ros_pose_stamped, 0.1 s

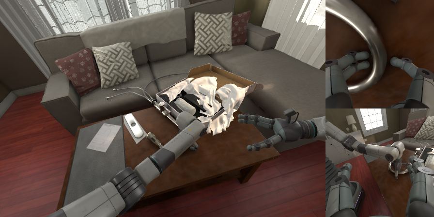R 661 -82 766, -18 97 -16, 97 15 -17, 126, tips 0 -75 146, 12 74 147, -12 74 147. L 716 157 459, 0 1 -100, -22 -98 -1, 42, tips 0 30 129, 12 -29 130, -12 -29 130. Head 22 24. Camera 285 34 1224, 63 34 -69, 35 -93 -14
right_pose: {position: {x: 0.6614, y: -0.0822, z: 0.7656}, orientation: {x: -0.535, y: -0.544, z: -0.369, w: 0.531}}
right_gripper: {position: 0.1261}
right_thumb: {thumb_x: 0.0000, thumb_y: -0.0749, thumb_z: 0.1456}
right_index: {index_x: 0.0115, index_y: 0.0736, index_z: 0.1467}
right_middle: {middle_x: -0.0115, middle_y: 0.0736, middle_z: 0.1467}
left_pose: {position: {x: 0.7162, y: 0.1572, z: 0.4591}, orientation: {x: -0.994, y: 0.111, z: 0.001, w: 0.003}}
left_gripper: {position: 0.0424}
left_thumb: {thumb_x: 0.0000, thumb_y: 0.0305, thumb_z: 0.1291}
left_index: {index_x: 0.0115, index_y: -0.0290, index_z: 0.1301}
left_middle: {middle_x: -0.0115, middle_y: -0.0291, middle_z: 0.1301}
head: {pan: 0.383, tilt: 0.427}

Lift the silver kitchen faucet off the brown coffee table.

right_pose: {position: {x: 0.6616, y: -0.0823, z: 0.7653}, orientation: {x: -0.535, y: -0.544, z: -0.369, w: 0.531}}
left_pose: {position: {x: 0.7151, y: 0.1571, z: 0.4561}, orientation: {x: -0.994, y: 0.111, z: 0.000, w: 0.002}}
left_gripper: {position: 0.0422}
left_thumb: {thumb_x: 0.0000, thumb_y: 0.0299, thumb_z: 0.1291}
left_index: {index_x: 0.0115, index_y: -0.0291, index_z: 0.1302}
left_middle: {middle_x: -0.0115, middle_y: -0.0291, middle_z: 0.1302}
